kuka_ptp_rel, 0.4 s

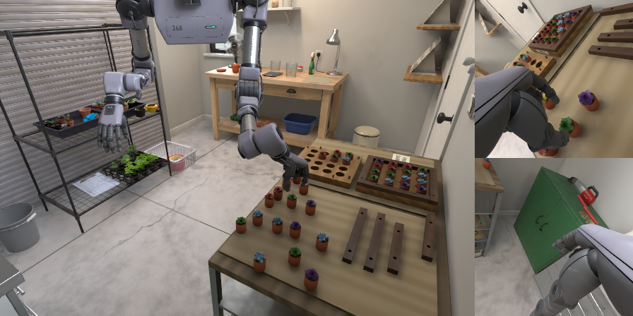R joints -41 8 139 2 -61 7, 258 -290 214, 0 0 -100, 100 0 0, 96, tips 15 -12 123, 26 105 124, 5 106 125, -16 106 122, -40 102 103. L joints 17 -7 63 -37 -101 123, 435 317 106, 0 0 -100, 50 -86 0, 29, tips 14 -16 124, 23 -76 126, 5 -44 74, -11 -40 66, -27 -37 59. Torso joints 789. Base. Camera 1201 90 622, -88 4 -46, 6 100 -2

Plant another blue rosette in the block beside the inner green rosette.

R: PTP_REL {A1 -0.21, A2 -0.35, A3 0.05, A4 -0.06, A5 0.08, A6 -0.28}
L: PTP_REL {A1 -0.27, A2 0.09, A3 0.29, A4 0.00, A5 -0.06, A6 -0.11}
L: GRIP(28.9)
SET_base({forward 56.6, left -39.0, turn_left -0.22})
